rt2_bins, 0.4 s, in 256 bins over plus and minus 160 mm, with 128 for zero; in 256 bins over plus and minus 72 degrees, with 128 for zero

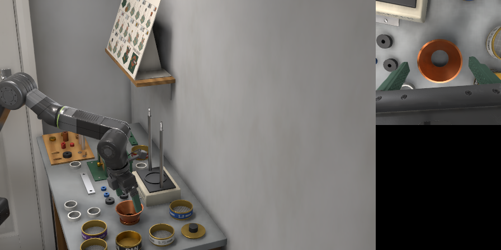R 18 -672 77, 17 -15 -97, -66 -75 0, 109. Base. Camera -1303 -1129 989, 89 18 -42, 21 -98 2

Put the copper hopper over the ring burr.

0 128 127 108 128 128 128 2 128 128 128
